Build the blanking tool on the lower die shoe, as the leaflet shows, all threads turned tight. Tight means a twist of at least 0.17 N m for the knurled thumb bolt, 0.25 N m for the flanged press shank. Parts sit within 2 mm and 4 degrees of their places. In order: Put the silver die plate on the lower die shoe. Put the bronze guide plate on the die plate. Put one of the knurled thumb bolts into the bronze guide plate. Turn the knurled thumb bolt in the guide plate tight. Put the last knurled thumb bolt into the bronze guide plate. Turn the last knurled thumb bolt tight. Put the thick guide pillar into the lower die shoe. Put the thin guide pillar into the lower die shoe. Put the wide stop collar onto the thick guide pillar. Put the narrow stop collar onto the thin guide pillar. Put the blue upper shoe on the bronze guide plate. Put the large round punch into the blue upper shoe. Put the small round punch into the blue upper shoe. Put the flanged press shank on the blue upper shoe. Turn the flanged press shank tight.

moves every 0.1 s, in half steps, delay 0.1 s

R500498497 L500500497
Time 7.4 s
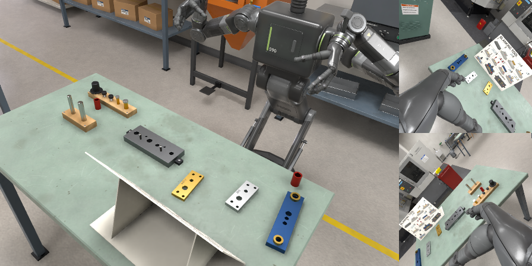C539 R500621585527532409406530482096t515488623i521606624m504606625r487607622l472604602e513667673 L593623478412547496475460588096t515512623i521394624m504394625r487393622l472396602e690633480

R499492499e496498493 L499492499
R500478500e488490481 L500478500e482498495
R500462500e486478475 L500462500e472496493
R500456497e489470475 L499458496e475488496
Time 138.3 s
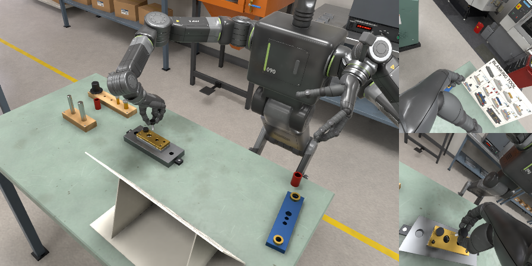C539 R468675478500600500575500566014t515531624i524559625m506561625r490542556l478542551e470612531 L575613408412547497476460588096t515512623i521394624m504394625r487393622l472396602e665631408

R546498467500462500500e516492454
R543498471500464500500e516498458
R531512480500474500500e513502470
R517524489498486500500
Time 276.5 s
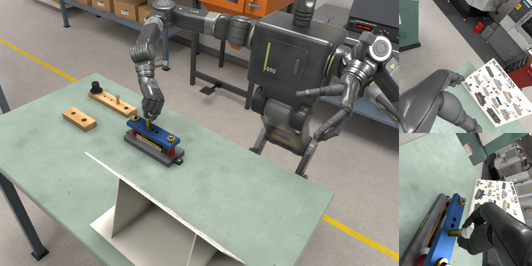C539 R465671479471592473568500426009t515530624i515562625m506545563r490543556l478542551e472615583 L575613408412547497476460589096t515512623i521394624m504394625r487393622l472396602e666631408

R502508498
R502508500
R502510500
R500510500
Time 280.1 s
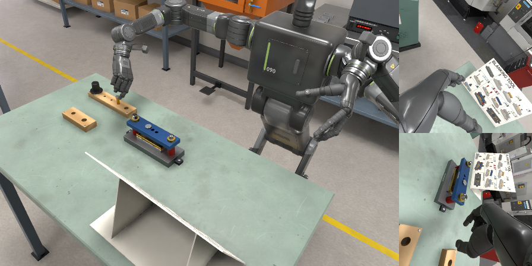C539 R431669515459589481548504413021t515522624i515571626m507543574r490540565l479539559e483619602 L575613408412547497476460589096t515512623i521394624m504394625r487393622l472396602e666631408

R472510596498514489500e531516534
R477534583498512491500e527514527
R482558564499510494500e517508514
R490562537
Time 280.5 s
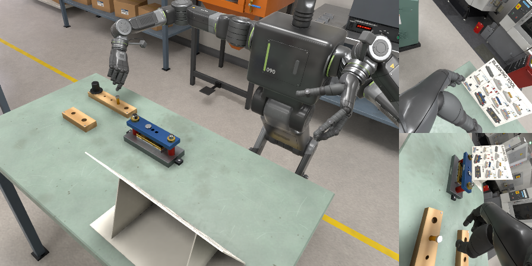C539 R425674535463592483540500408021t515522624i515571626m507543574r490540566l479539559e490622610 L575613409412547497476460589096t515512623i521394624m504394625r487393622l472396602e665631408

R495548513
R500526502
hold
R502498498
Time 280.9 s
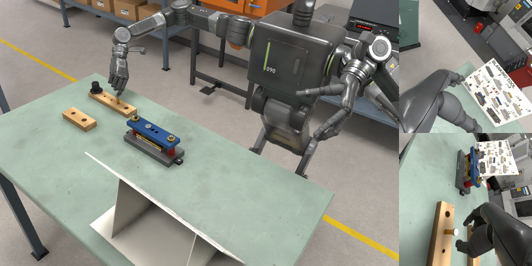C539 R424683538464592484539499408021t515522624i515571626m507543574r490540566l479539559e490623610 L575613408412547497476460589096t515512623i521394624m504394625r487393622l472396602e666631408

hold
R500500498t500502500i500498500
R503512497502502498500t500504499i500494499
R503526497t500502500i500498500
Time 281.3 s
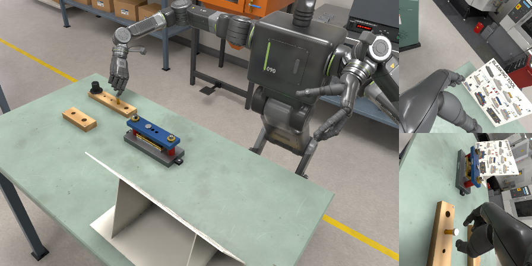C539 R424684539464592484539500408019t515523624i515570626m507543574r490540566l479539559e490623610 L575613408412547497476460589096t515512623i521394624m504394625r487393622l472396602e666631408

R503528497
R502520498
R502508498
hold
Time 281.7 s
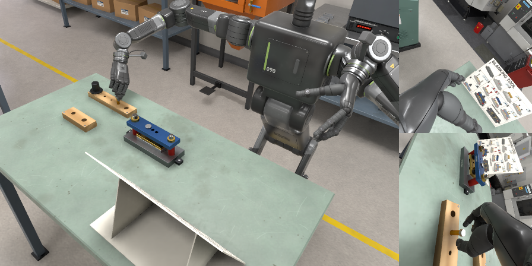C539 R424689538464592486538500408017t515524624i515569626m507543574r490540566l479539559e489622609 L575613408412547497476460589096t515512623i521394624m504394625r487393622l472396602e666631408

R500498498
hold
Rt500502500i500496500
Rt500504500i500494500
Rt500504500i500494500
Rt499504500i500494500
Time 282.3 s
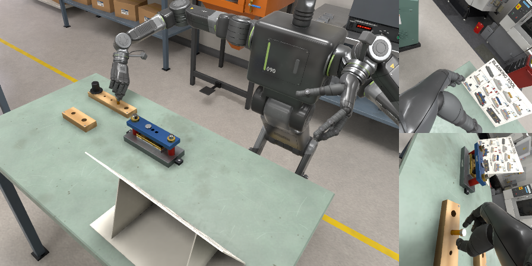C539 R424689538464592486538500408014t515526624i515566626m507543574r490540566l479539559e489622609 L575613408412547497476460589096t515512623i521394624m504394625r487393622l472396602e666631408

Rt500504500i501493500
Rt500504500i501493500
Rt500504500i501493500
Rt500503499i500495498
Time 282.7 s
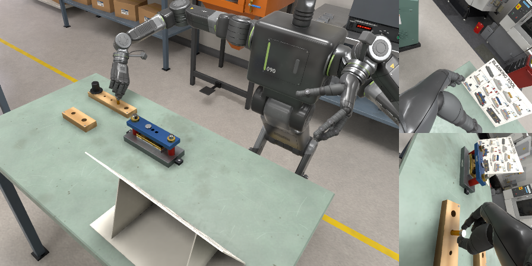C539 R424689538464592485538500408007t515530624i516560626m507543574r490540566l479539559e489622609 L575613408412547497476460589096t515512623i521394624m504394625r487393622l472396602e666631408

Rt501508497i501491496m500500498r500500499l500501498
Rt501513496i502487494m500500497r500500497l501500497
R500494498t501514496m500500497l501501497
R502474498m500500497r500500497l501501497
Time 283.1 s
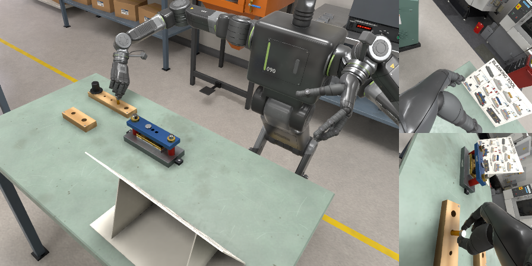C539 R424689538464592485538500408005t515530624i516557625m507543572r490540564l479539558e489622609 L575613408412547497476460589096t515512623i521394624m504394625r487393622l472396602e666631408

R503448497m500500497r500500497
R511426486m500500497l500500498
R521416470500502500500m500500497r500500497l500500498
R539434447500504500500
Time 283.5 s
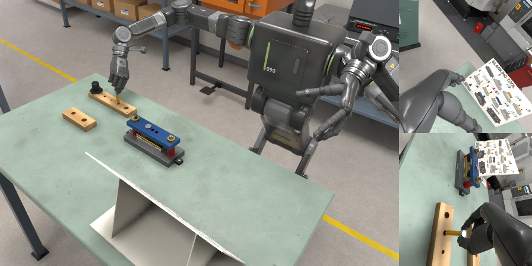C539 R425680537464592485538500408005t515530624i516557625m507544569r490540561l479540555e491622611 L575613408412547497476460589096t515512623i521394624m504394625r487393622l472396602e666631408

R551458427500506500500m500500497r500501497l500501498
R560476417500506500500
R562484416500506498500t502514496i502488496m500500497l500501498
R562486416500506500500m500501498r500501499
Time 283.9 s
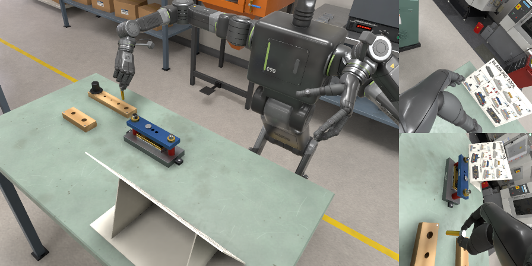C539 R435670524464592487534500406005t515530624i516557625m507544565r490541558l479541552e490621610 L575613408412547497476460589096t515512623i521394624m504394625r487393622l472396602e666631408

R562486416500506500500
R562484416500506500500
R562484416498506500500t502513496m500501499r499501499
R562486416498506500500
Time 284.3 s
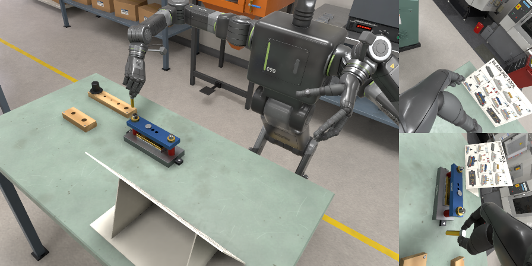C539 R447667507463592489530501405005t515531624i516558626m507545563r490541557l478541551e485620605 L575613408412547497476460589096t515512623i521394624m504394625r487393622l472396602e666631408

R562486416500506500500
R562486416500506500500
R562486418500506500500e461482430 Le500500500
R562486418500506500500
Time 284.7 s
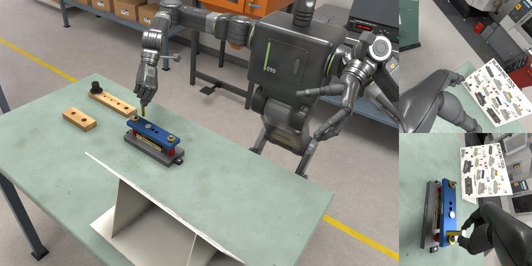C539 R460665489463592490526500403006t515531624i516558626m507546563r490542556l478542551e477618593 L575613408412547497476460589096t515512623i521394624m504394625r487393622l472396602e666631408

R559488421498506500500
R543508446
R523520470500502500500
R508516490
